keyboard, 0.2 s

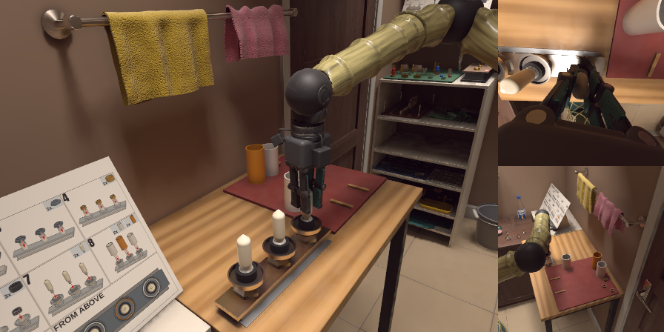R 103 359 610, 0 100 0, 82 0 57, 21. Camera 1315, -2 41 91, 100 6 0

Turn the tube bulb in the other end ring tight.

> a1 e23 x9
